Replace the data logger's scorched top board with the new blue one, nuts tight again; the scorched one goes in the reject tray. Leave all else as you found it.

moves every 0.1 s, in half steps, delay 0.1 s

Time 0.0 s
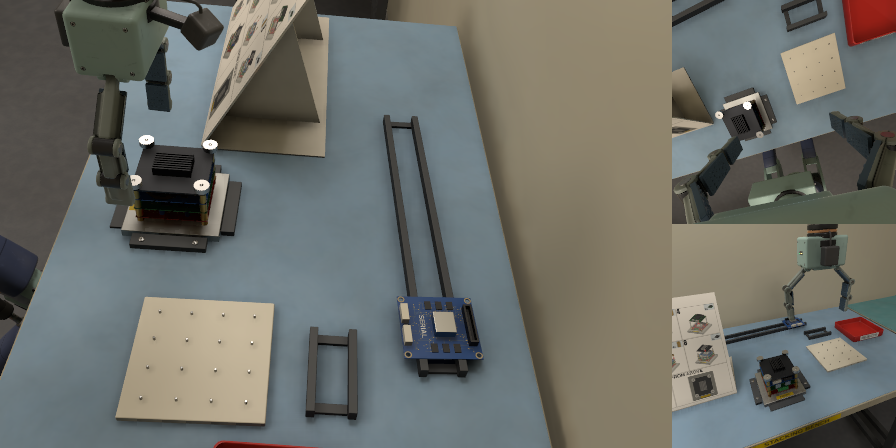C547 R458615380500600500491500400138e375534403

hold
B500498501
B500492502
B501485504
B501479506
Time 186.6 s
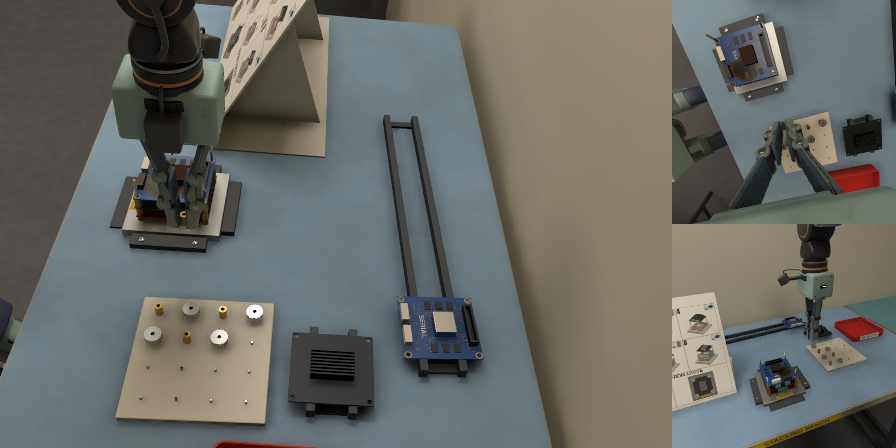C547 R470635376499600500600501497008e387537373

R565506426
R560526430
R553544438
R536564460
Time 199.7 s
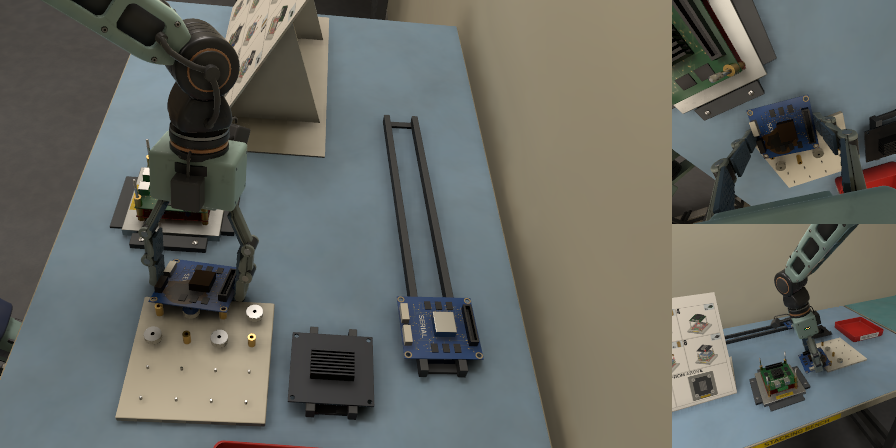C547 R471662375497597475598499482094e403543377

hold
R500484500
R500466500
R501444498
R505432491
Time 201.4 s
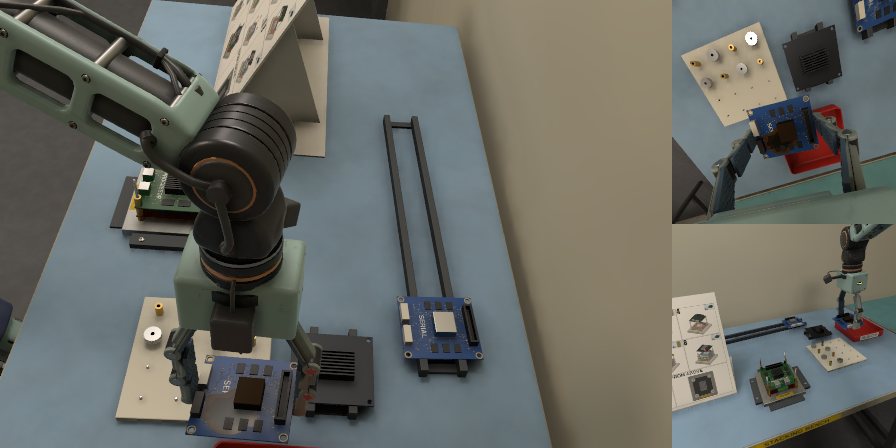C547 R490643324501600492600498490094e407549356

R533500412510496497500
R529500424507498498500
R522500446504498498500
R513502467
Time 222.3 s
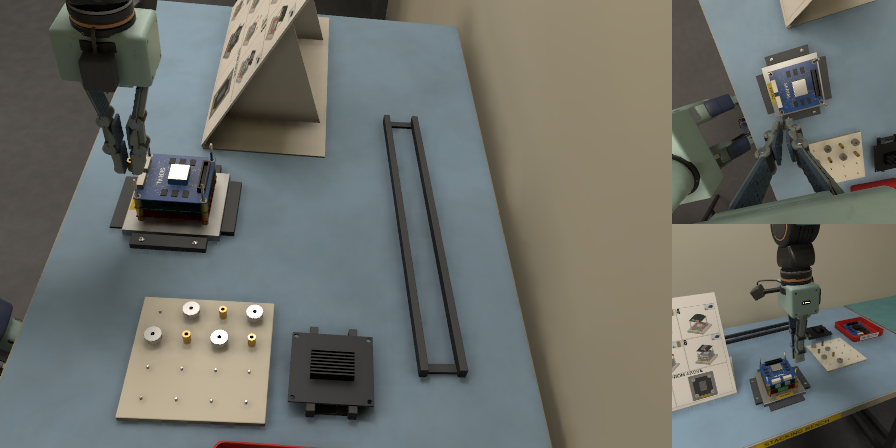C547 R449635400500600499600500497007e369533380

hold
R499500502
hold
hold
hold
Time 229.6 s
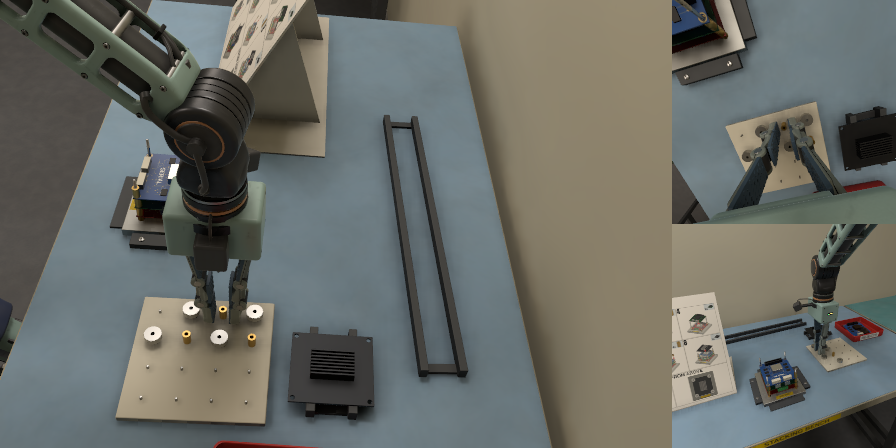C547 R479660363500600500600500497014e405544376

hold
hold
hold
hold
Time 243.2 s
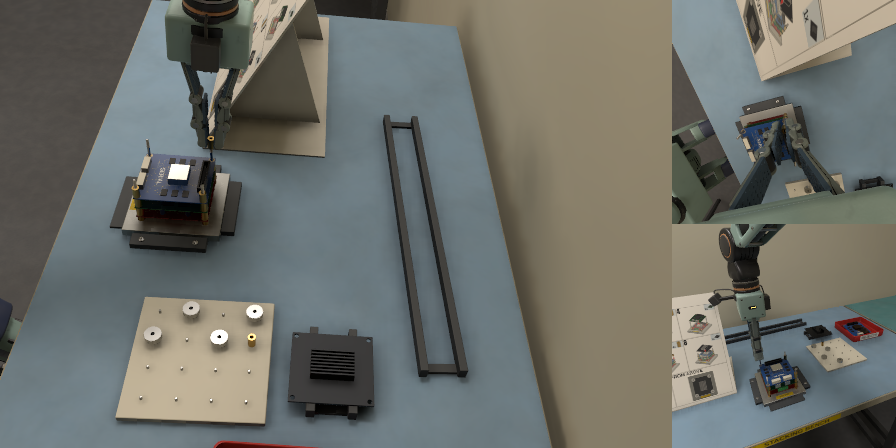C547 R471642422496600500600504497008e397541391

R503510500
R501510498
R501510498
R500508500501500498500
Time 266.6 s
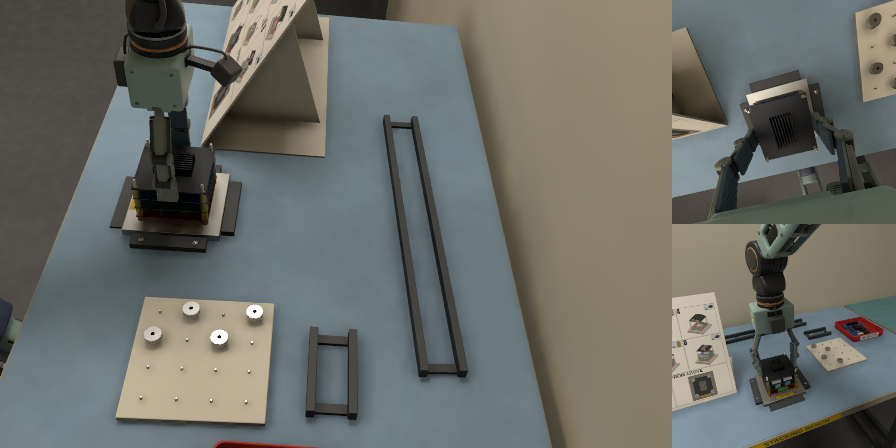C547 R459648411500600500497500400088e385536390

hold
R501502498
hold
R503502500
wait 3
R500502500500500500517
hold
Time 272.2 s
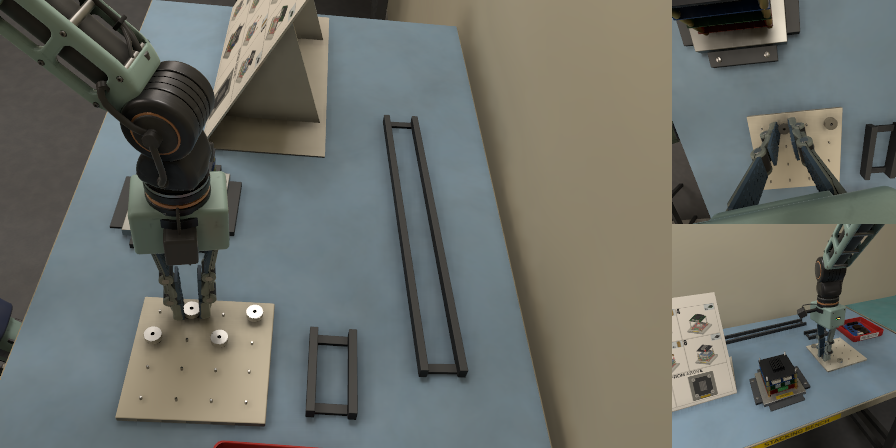C547 R470659365500600499599500514017e399541379

R500446500
R499428502
R496412512502500501500
R491408528502494501500
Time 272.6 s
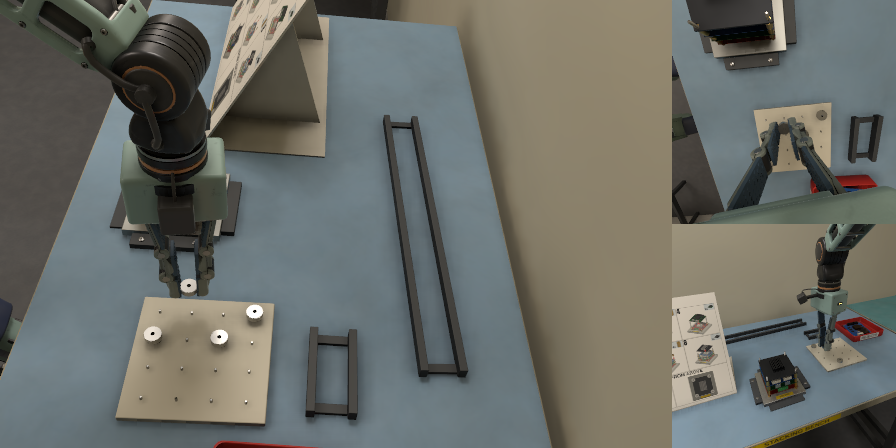C547 R470646365500600499599500514017e393539379

R482430549500460500500
R473456570500424500500
R467480585499412502500
R464494596500410503500
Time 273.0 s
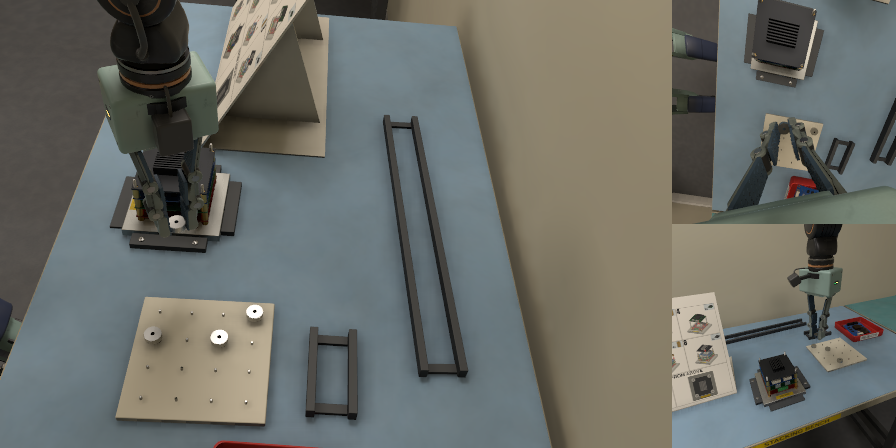C547 R465632377501600500586500550017e383535379

R462500597502414501500
R464500596502416501500
R462500597502414501500
R464502599502414501500
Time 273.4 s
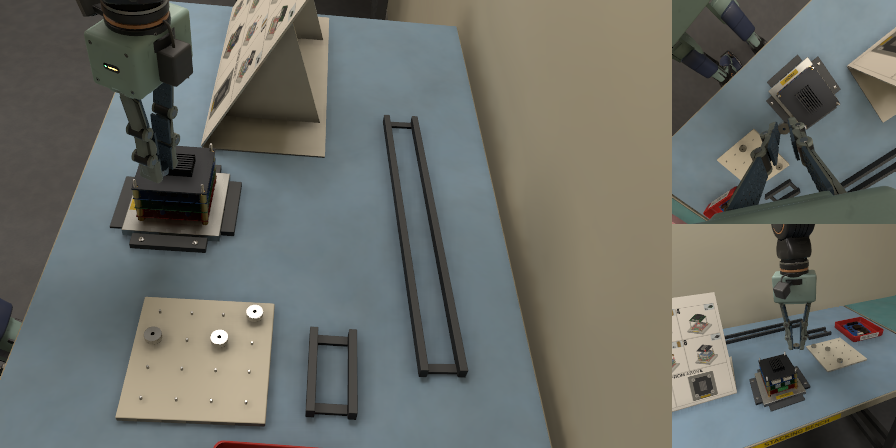C547 R457632399500600499536501593017e376534381

R465500591502420501500
R469500582502426501500
R479502560502446501500
R489504534502468501500
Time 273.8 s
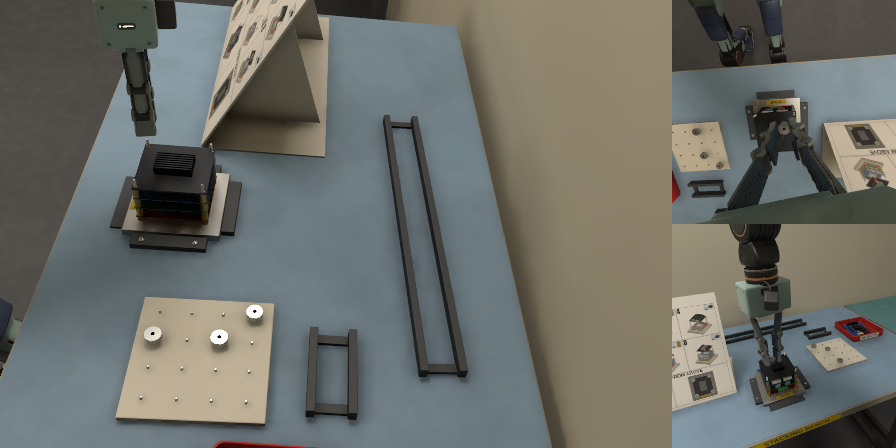C547 R450632418500600499478501598017e375534383

R493502515503484500500
R497500508
hold
hold
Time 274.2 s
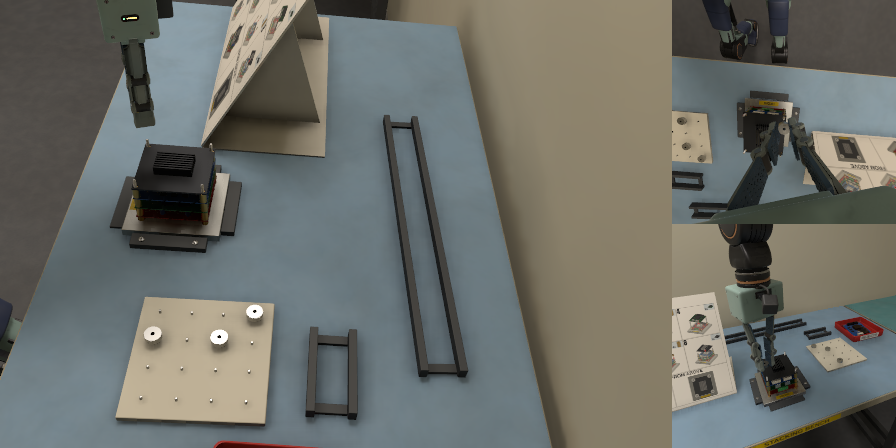C547 R449633422500600500468500595017e375534384

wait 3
R500502500
R498504499
R498508499
R498510499
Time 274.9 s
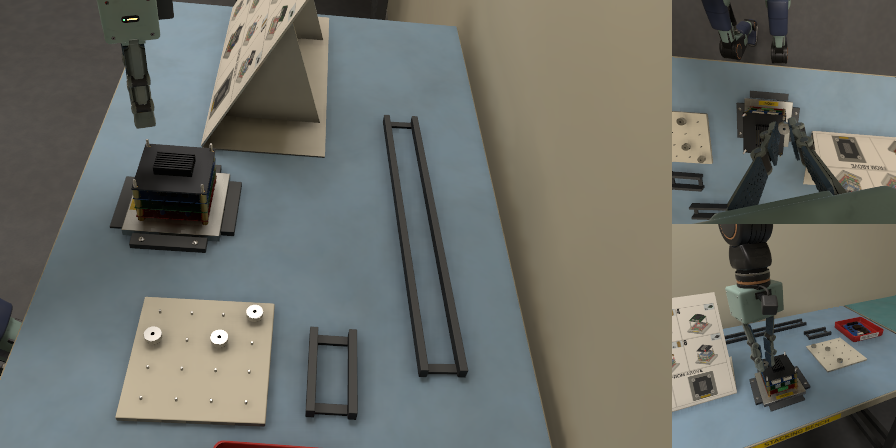C547 R449633422500600500468500595017e375534384

R500510500
R500510500
R500512500
R500512500
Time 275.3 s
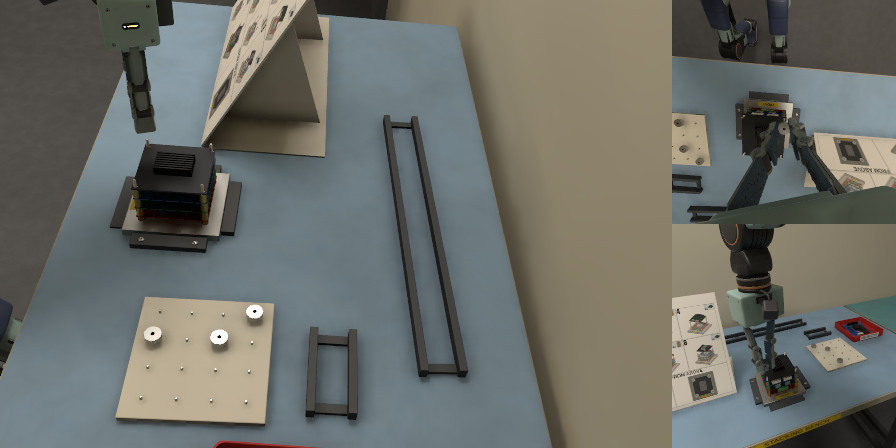C547 R449635422500600500469500595017e375534384

R500510500
R500510500
R500510500
R500510500
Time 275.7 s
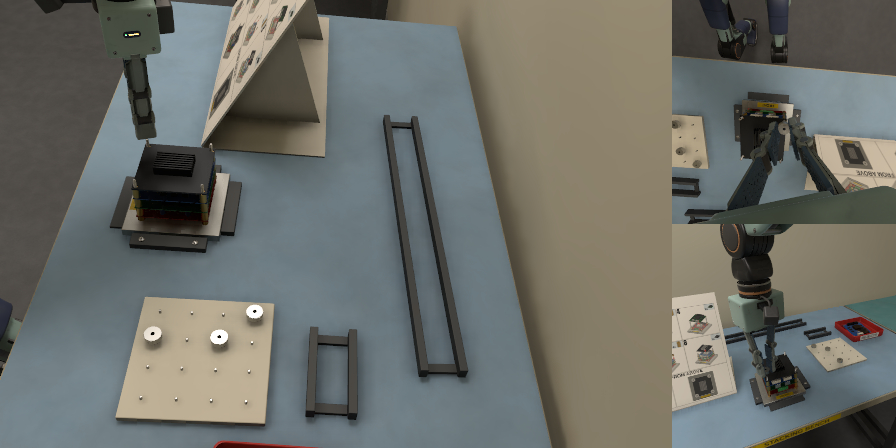C547 R449638421500600500469500595017e376534384

R500510500
R500512500
R500512500
R500510500
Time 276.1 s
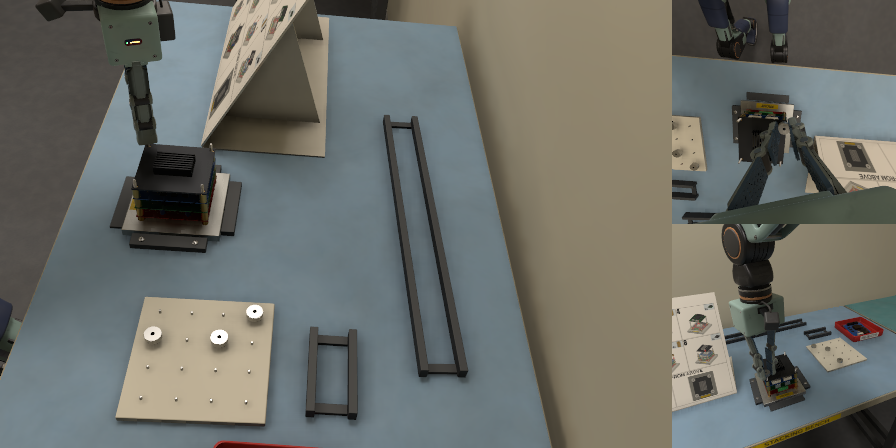C547 R449640422500600500469500595017e377534385

R500510500
R500510500
R500508500
hold
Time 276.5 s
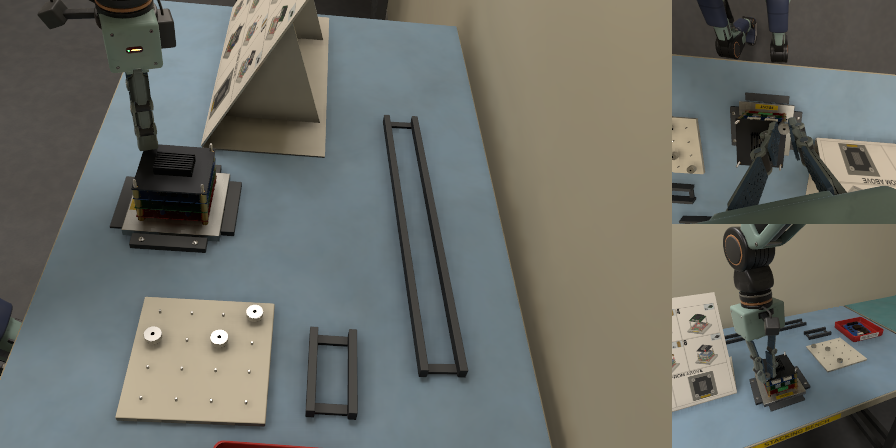C547 R449643421500600500469500595017e378535385

hold
R500502500500530500500
R500502500500562500500
R500502500500586500500
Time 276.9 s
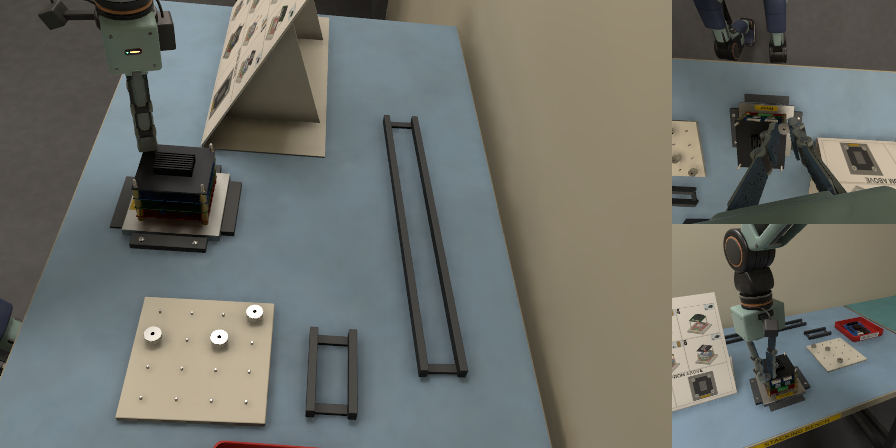C547 R449643421500600500477500597017e378535385

R500502500500600500500
R500502500500606500500
R500502500500606500500
R501502498500610500500
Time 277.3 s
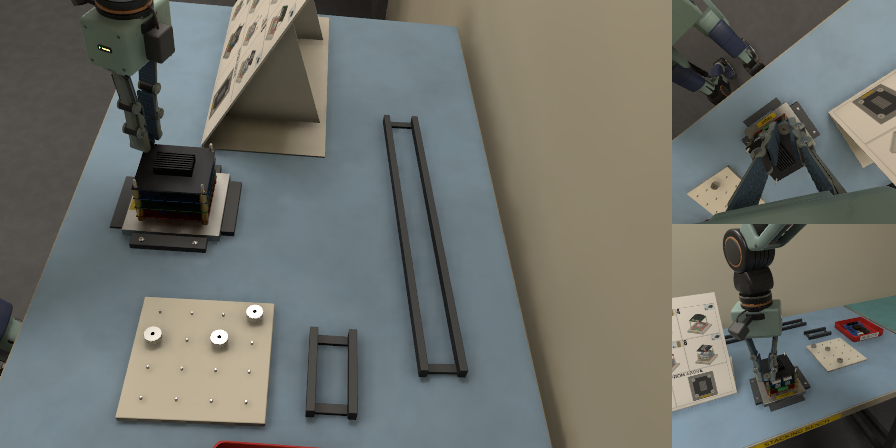C547 R449643422500600500547500588017e378535385

R501502498500608500500
R500502497500606500500
R500502497500608500500
R500502497500608500500
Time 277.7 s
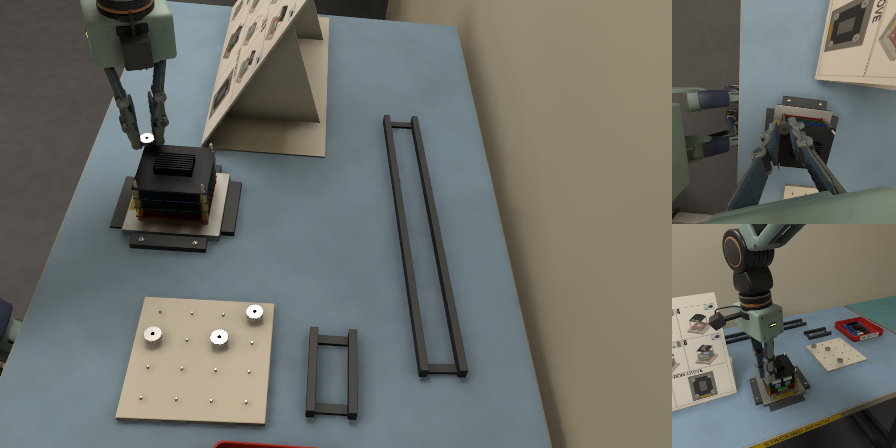C547 R449643422500600500597500526017e378535386

R500502497500608500500
R498502499500608500500
R498502499500608500500
R498502499500606500500
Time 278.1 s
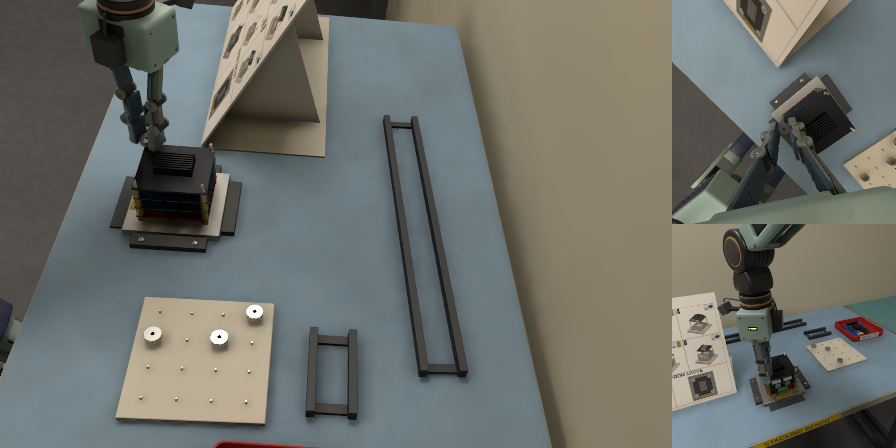C547 R449643422500600500584500446017e378535386

R498502499500608500500
R498502499500610500500
R498502499500606500500
R497502500500606500500
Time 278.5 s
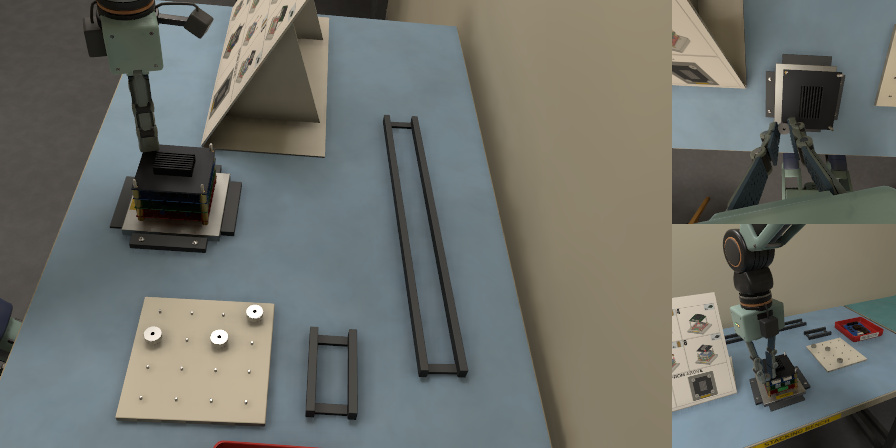C547 R449643422500600500518500402017e378535387

R497502500500606500500
R497502500500606500500
R497502500500608500500
R497502500500608500500
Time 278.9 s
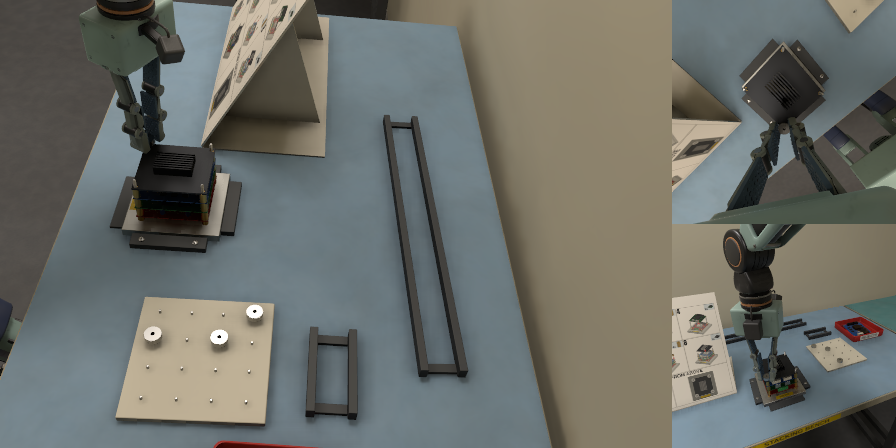C547 R449643421500600500441500419017e378535387

R499502502500608500500
R499502502500608500500
R499502502500606500500
R499502502500608500500e495500509
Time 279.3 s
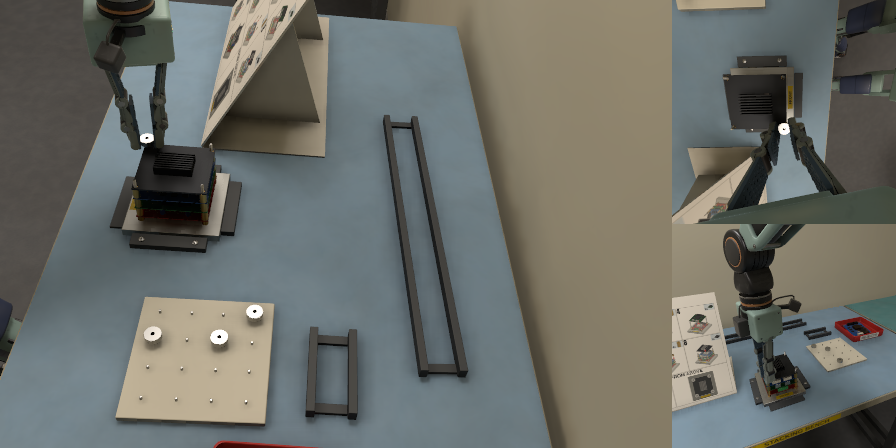C547 R449643421500600500401500488017e378535388

R500502503500604500500
R500502503500592500500
R500502503501574498500
R502502501501540498500
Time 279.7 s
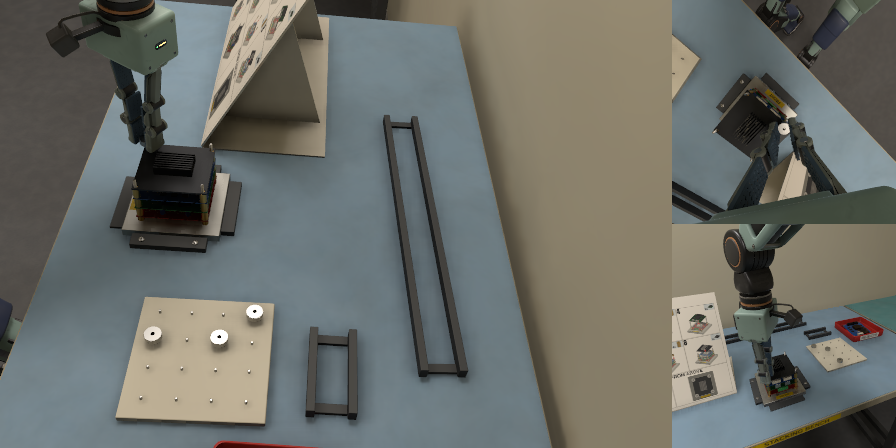C547 R449643421499600500421500561017e377535389

R502502501500514500500
hold
hold
R502500501500470500511
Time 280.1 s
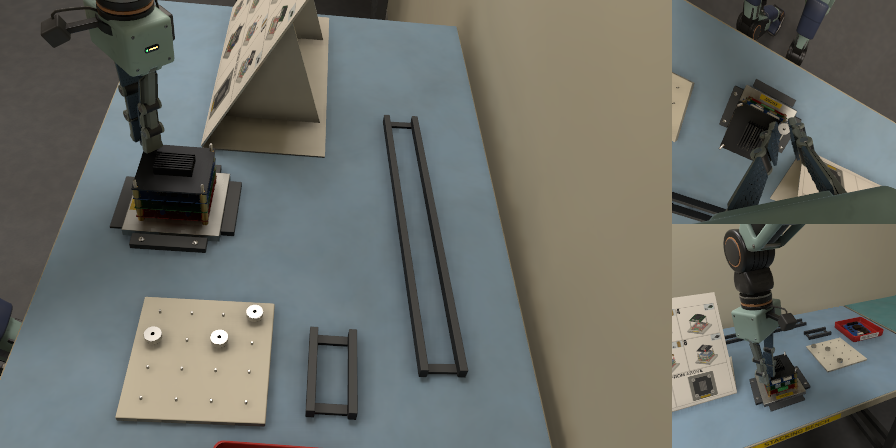C547 R449643421500600500434500575017e377535389

R502500501500438500500
R502500501500416500500
R500500500500402500500
R500500500500396500500
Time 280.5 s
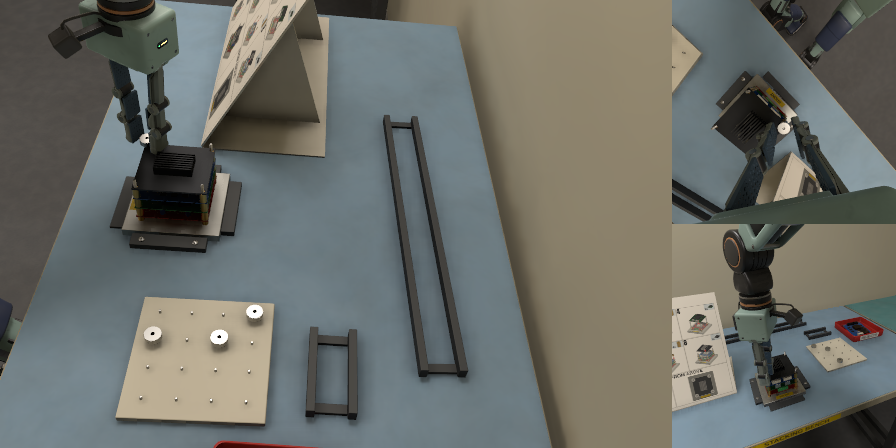C547 R449643422500600500410500543028e377535389

R500498500500394500500
R500498500500394500500
R500500500500392500500
R500502500500394500500
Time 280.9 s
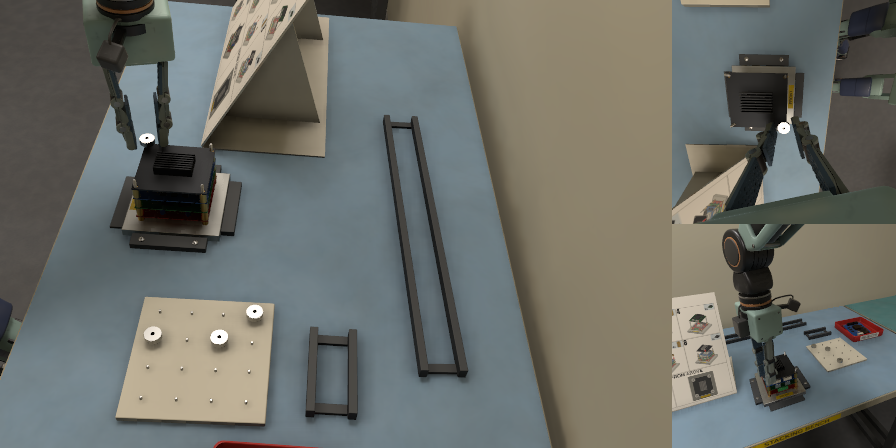C547 R449643422500600500406500465028e377535388

R500500500500396500500
R500500500499394502500
R500500500499394502500
R500500500502394501500
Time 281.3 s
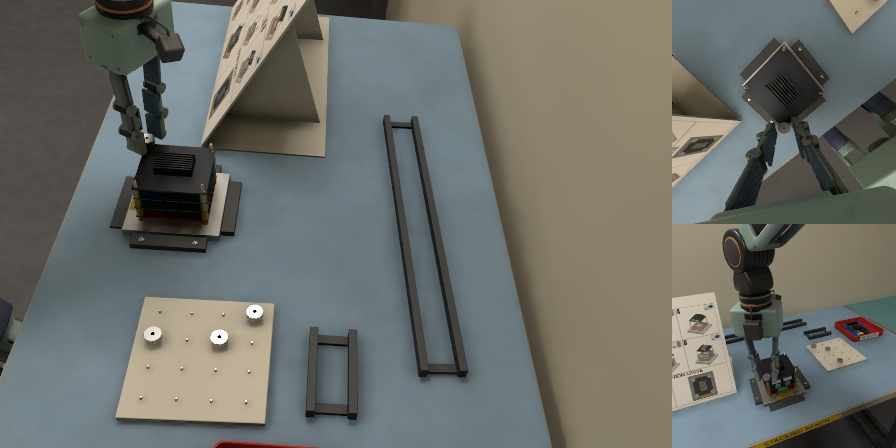C547 R449643421500600500460500408028e377535387

R500500500502394501500
R500500500500396500500
R500500500498394499500
R500500500500392500500
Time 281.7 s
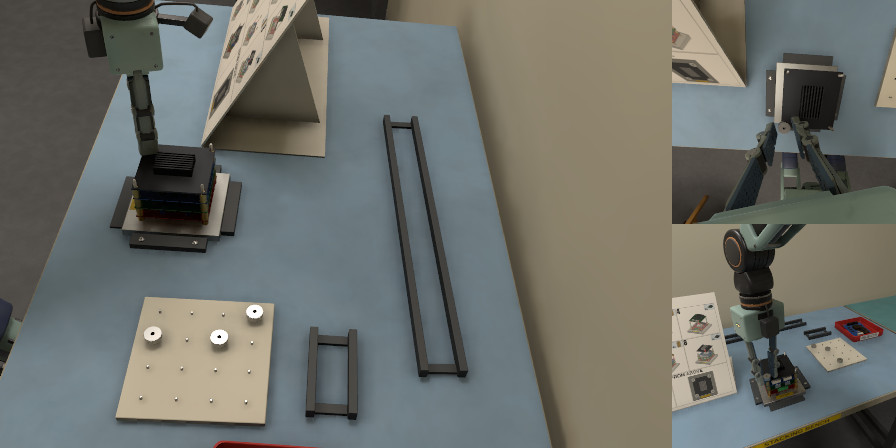C547 R449643422500600500529500404028e378535387

R500500500499396502500
R500500500500396500500
R500500500500396500500
R500500500500394500500
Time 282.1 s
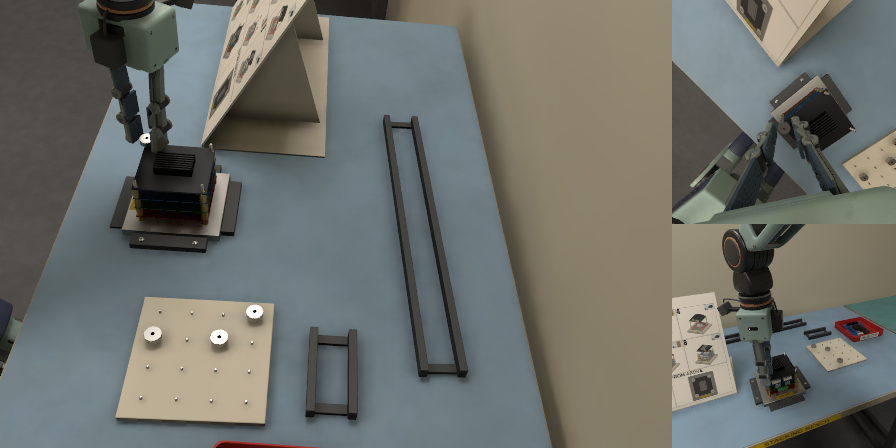C547 R449643422500600500594500465028e378535386

R502500501500394500500
R500500500500394500500
R500500500500394500500
R500500500500392500500
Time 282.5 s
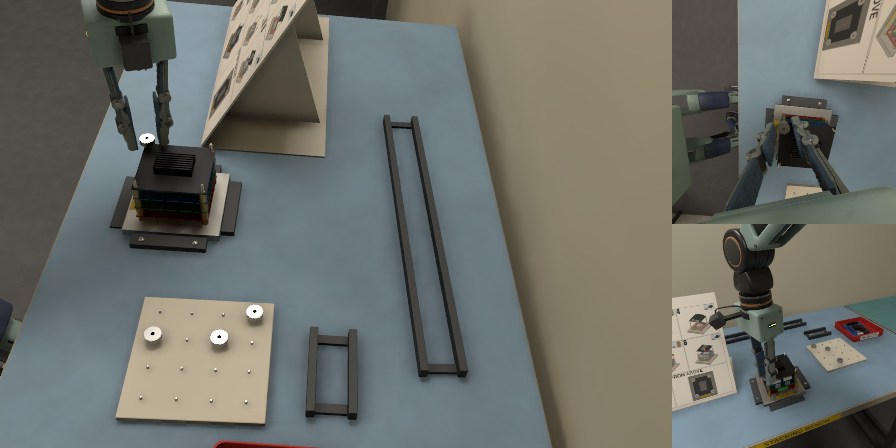C547 R449643422500600500591500542028e378535386

R500500500500394500500
R500500500500396500500
R500500500500398500500
R500500500500410500500
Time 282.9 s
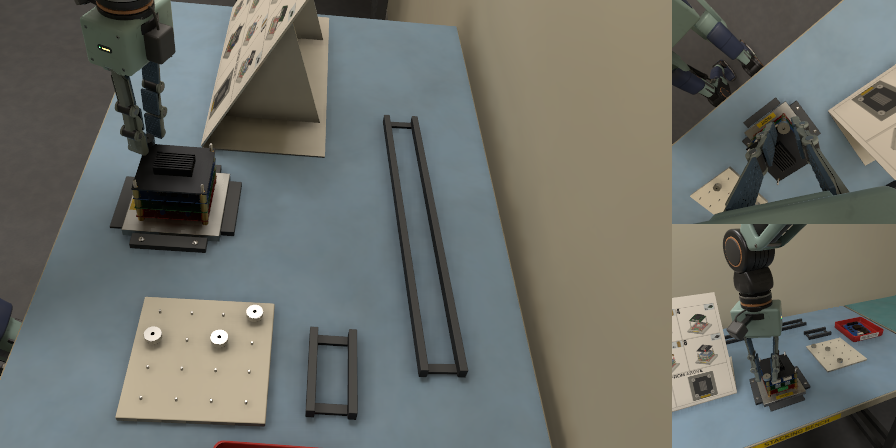C547 R449643422500600500531500595028e379535385

R500500500500432500484
R500500500500488500500
R500500500500544500500
R500500500500580500500
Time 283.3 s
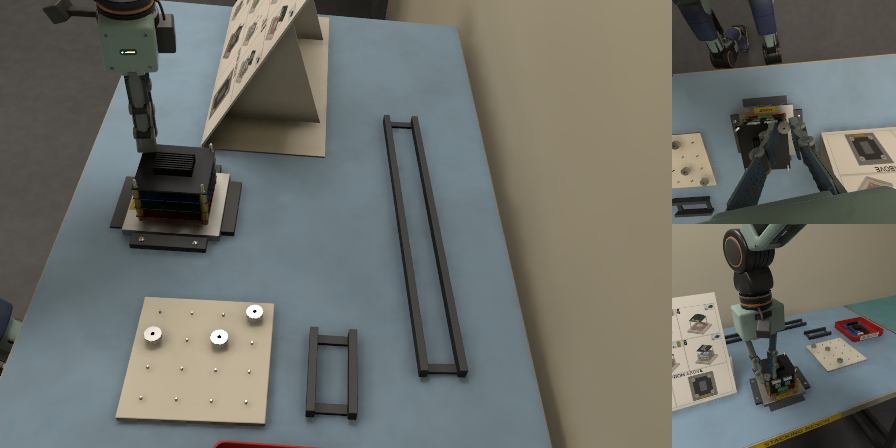C547 R449643422500600500489500599018e379535385

R500500500500598500500
R500500500500604500494
R500500500500606500500
R500500500500608500500
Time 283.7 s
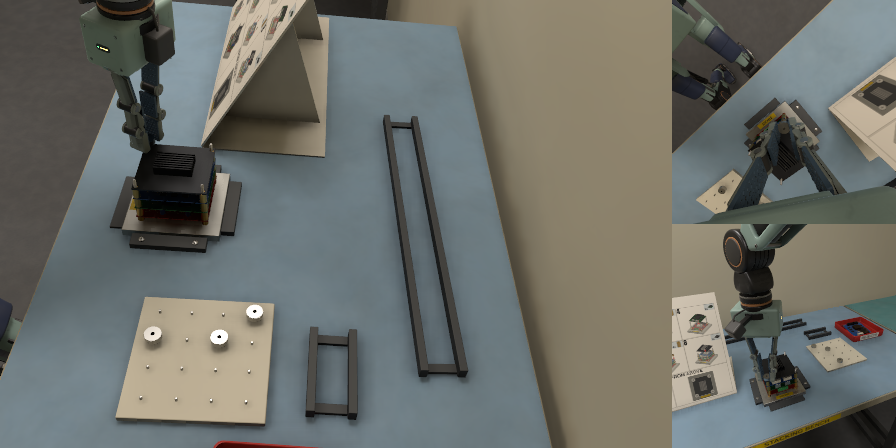C547 R449643422500600500554500584017e379535385

R500500500500606500500
R500500500500604500500
R500500500500606500500
R500500500500604500500
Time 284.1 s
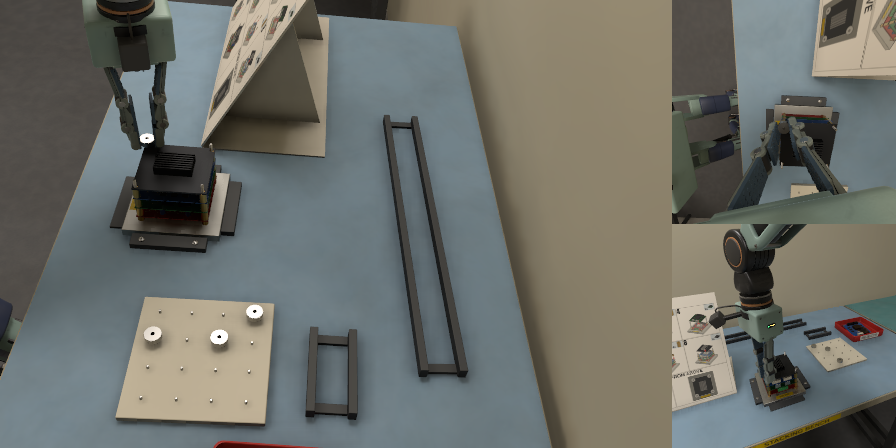C547 R449643422500600500596500528017e378535386

R500500500500606500500
R500500500500606500500
R500500500500604500500e495500509
R500500500498608499500
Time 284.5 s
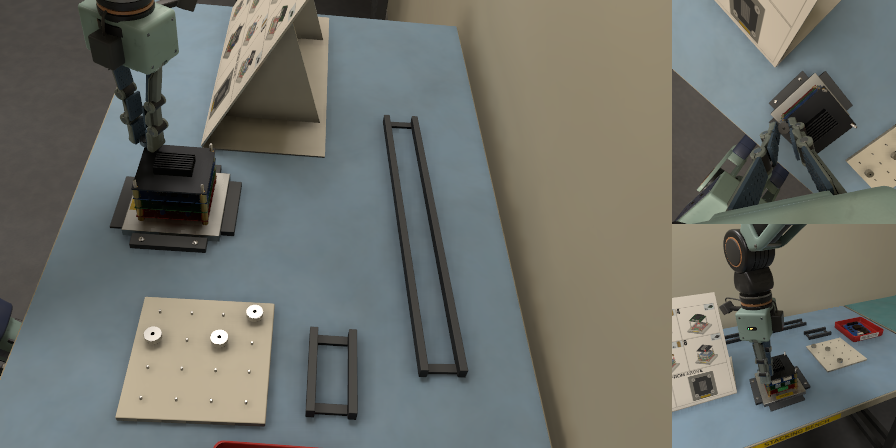C547 R449643422500600500582500442017e378535386

R500500500498606499500
R500500500500606500500
R500500500500606500500
R500500500500606500500
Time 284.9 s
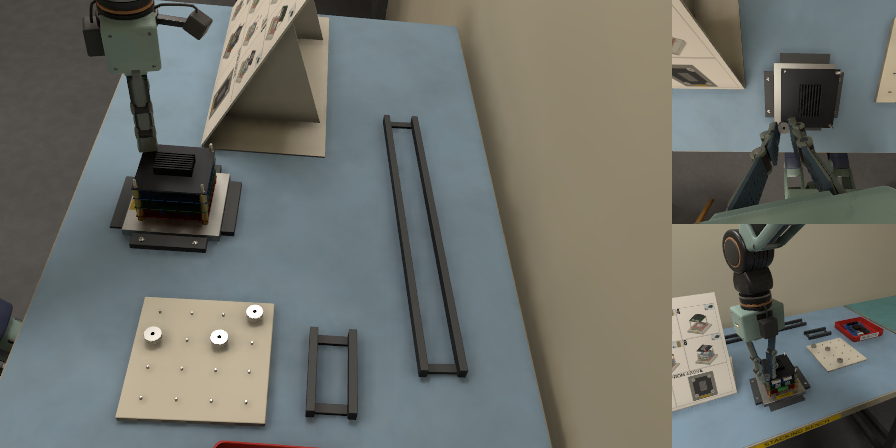C547 R449643422500600500514500401017e378535387

R500500500500606500500
R500500500500606500500
R500500500501606498500
R500500500501606498500
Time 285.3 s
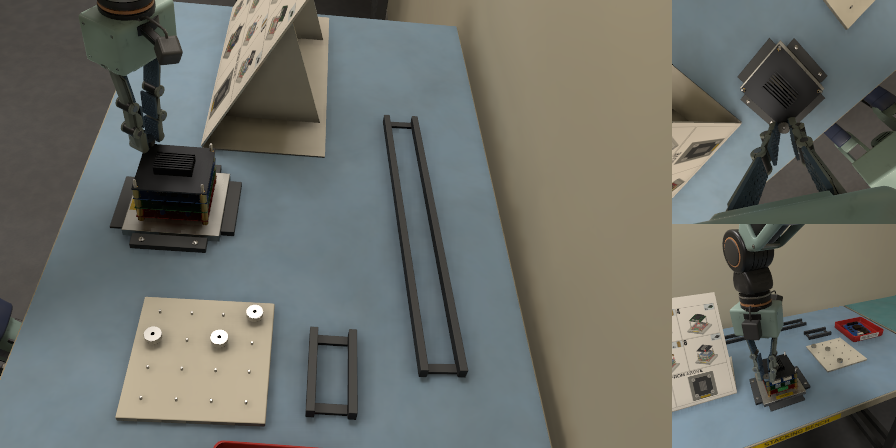C547 R449643422500600500438500421017e378535388

R500500500500606500500
R500500500500606500500
R500500500500608500500
R500500500500606500500
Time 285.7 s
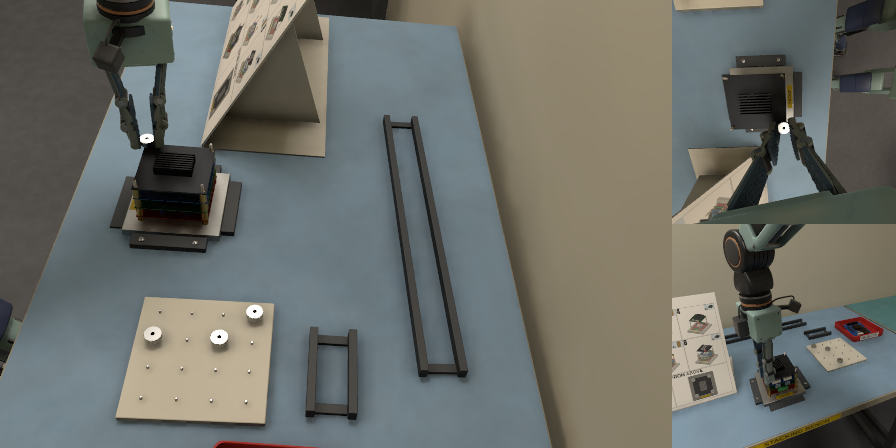C547 R449643422500600500400500490017e377535388

R500500500500604500500
R500500500498588499500
R500500500498572499500
R500500500500540500500
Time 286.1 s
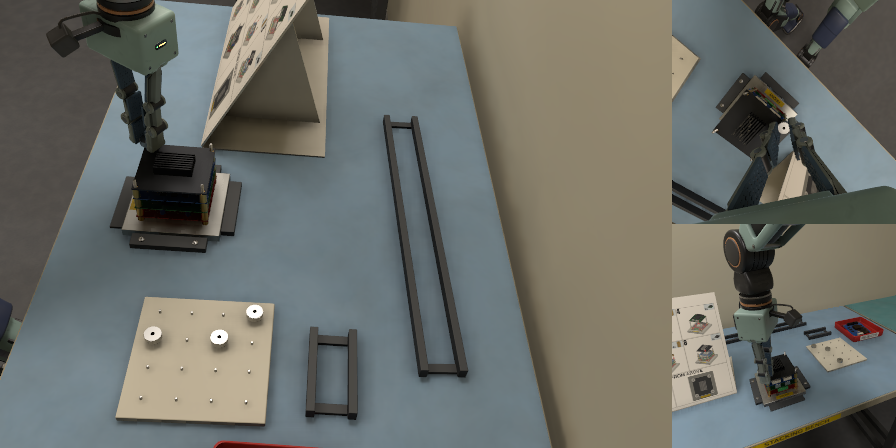C547 R449643422500600500421500561017e377535389

R500500500500514500500
hold
hold
R500500500500470500510
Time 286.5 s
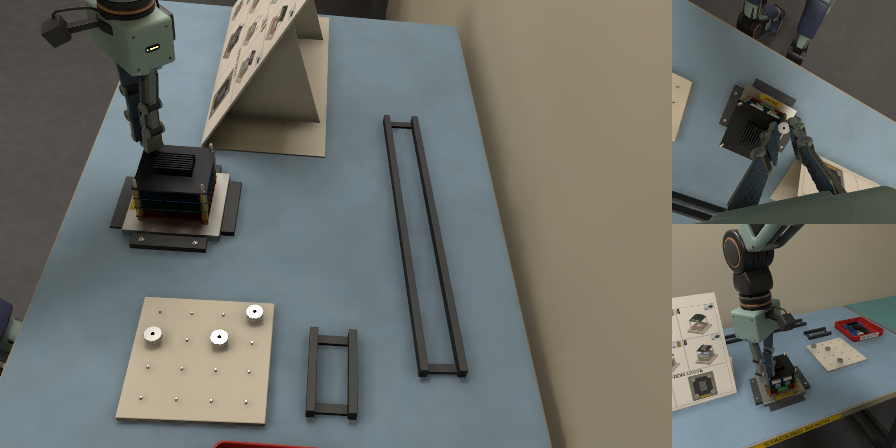C547 R449643422500600500433500575017e377535389

R500500500500440500500
R500500500500418500500
R500500500500400500500
R500500500500394500500
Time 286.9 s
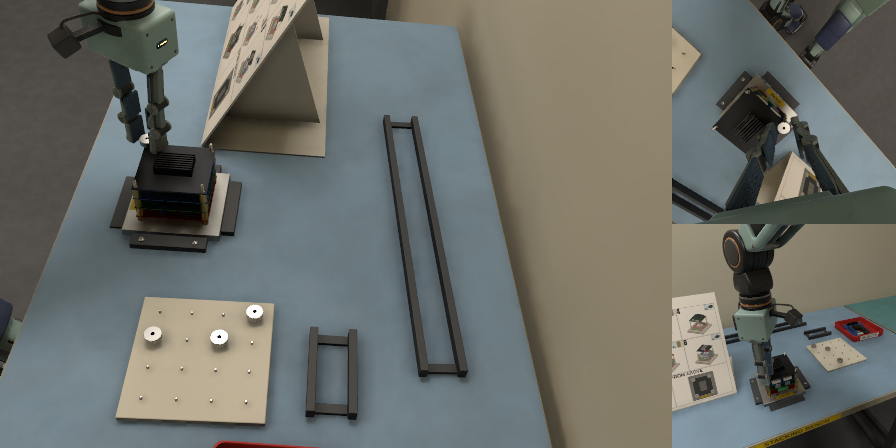C547 R449643422500600500410500544027e377535388

R500500500500396500500
R500500500500394500500
R500500500499392502500
R500500500499394502500
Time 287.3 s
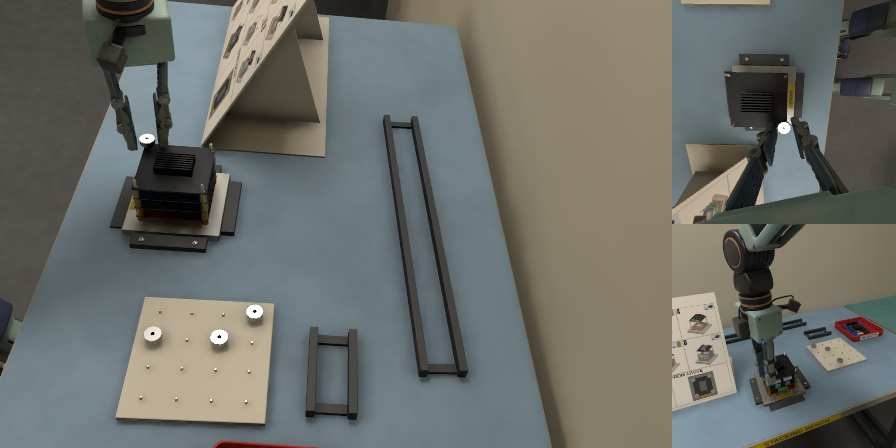C547 R449643422500600500406500465027e377535388

R500500500500396500500
R500500500500394500500
R500500500500394500500
R500500500500394503500
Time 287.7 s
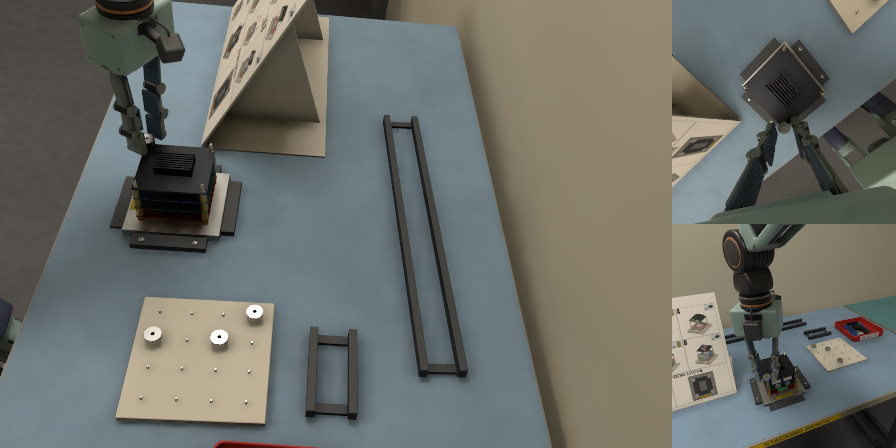C547 R449643422500600500461500408027e378535387

R500500500499394502500
R500500500500396500500
R500500500500396500500
R500500500500394500500
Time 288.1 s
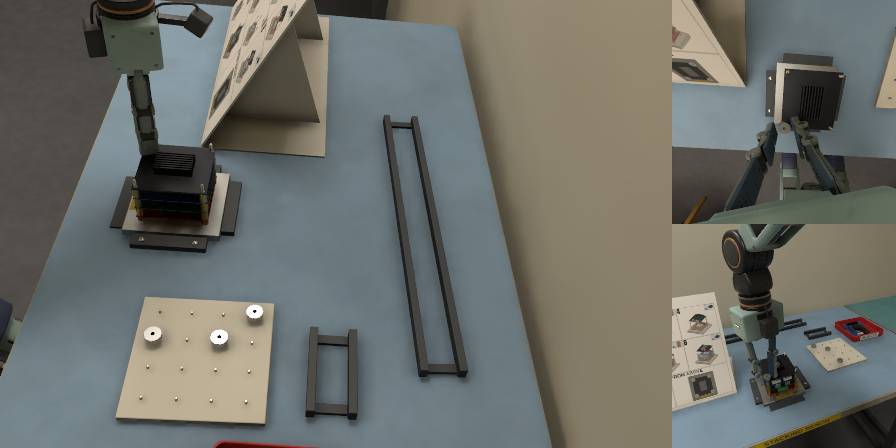C547 R449643422500600500539500408027e378535387

R500500500500394500500
R500500500500392500500
R500500500499394502500
R500500500499396502500
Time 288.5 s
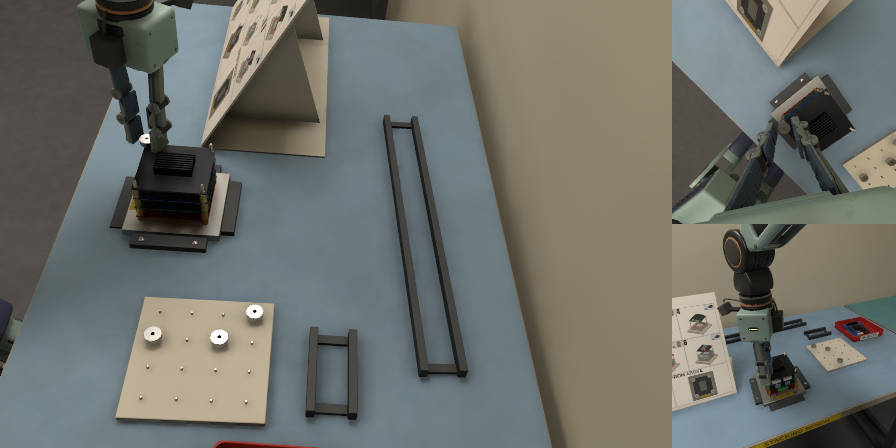C547 R449643422500600500594500466027e378535386

R500500500500394500500
R500500500500396500500
R500500500500394500500
R500500500500394500500
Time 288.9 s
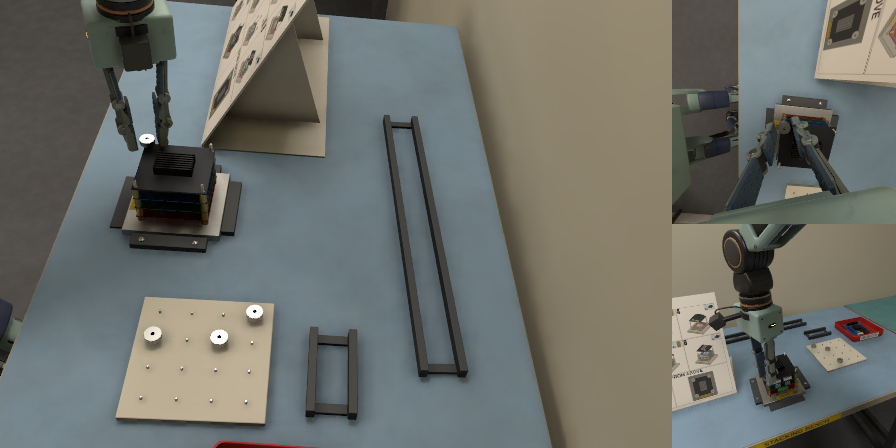C547 R449643422500600500590500543027e379535386

R500500500500396500500
R500500500500394500500
R500500500500396500500
R500500500500410500500e499500504
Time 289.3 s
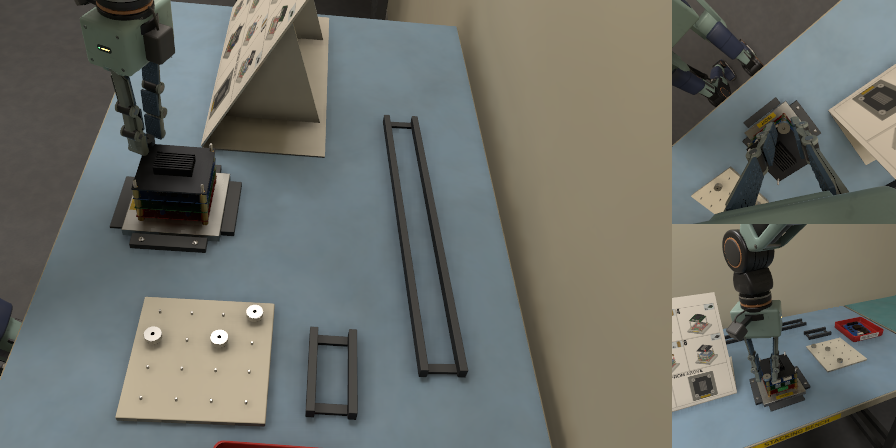C547 R449643422500600500531500595027e379535385

R500500500500432500485
R500500500500488500500
R501500498500546500500
R500500500500580500500
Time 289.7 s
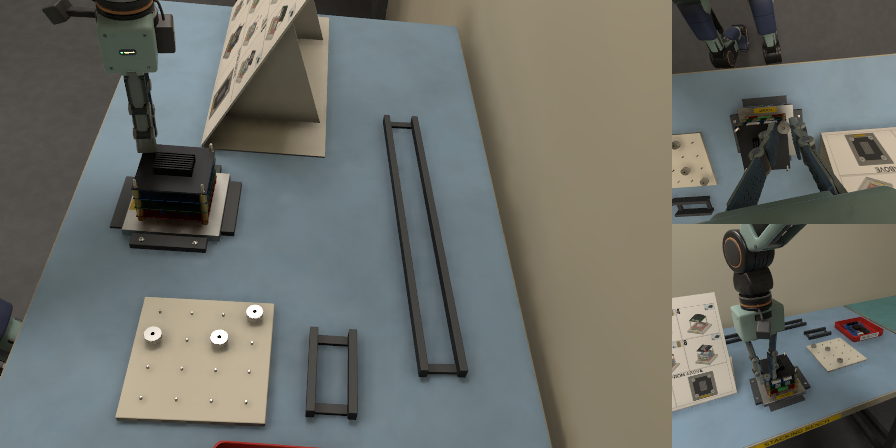C547 R449643422500600500489500599018e378535385

R500500500500598500500
R500500500500604500494
R500500500500604500500
R500500500500606500500
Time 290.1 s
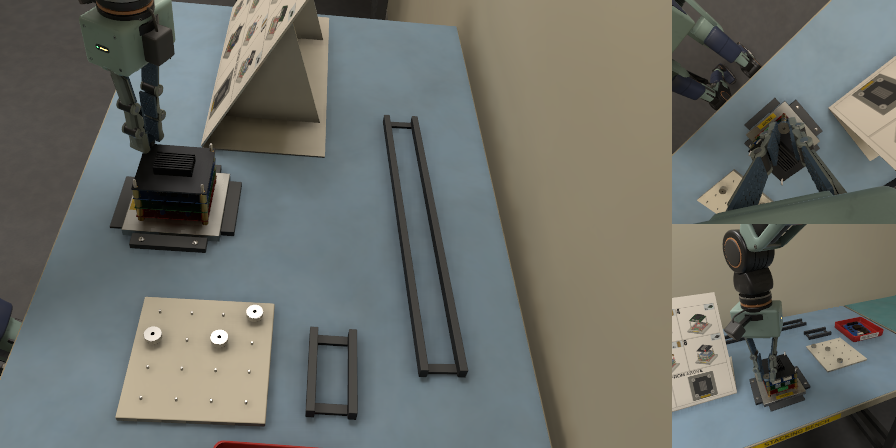C547 R449643422500600500555500584017e378535386

R500500500500606500500
R500500500500606500500
R500500500500606500500
R500500500500606500500
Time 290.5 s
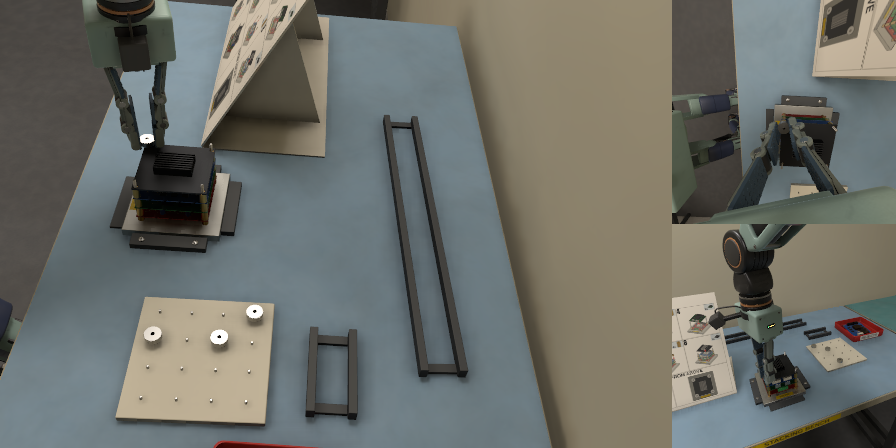C547 R449643422500600500598500518017e378535386

R500500500500606500500
R500500500500606500500
R500500500500606500500
R500500500498606499500
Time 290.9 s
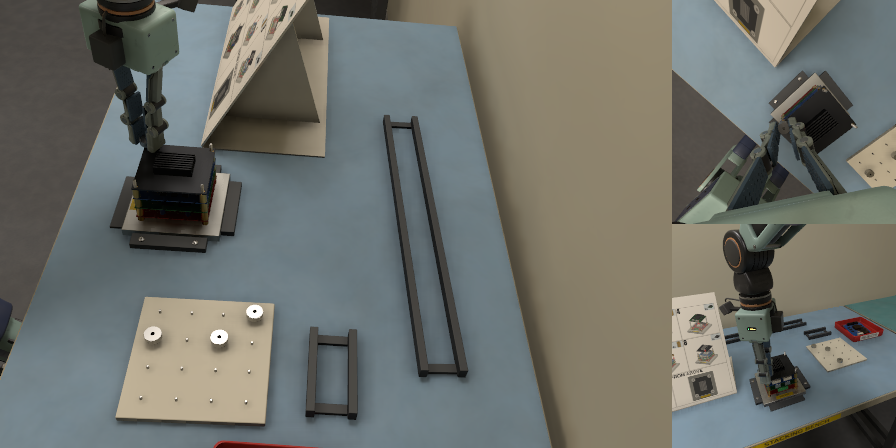C547 R449643422500600500581500442017e378535387

R500500500498606499500
R500500500501606498500
R500500500501606498500
R500500500500606500500
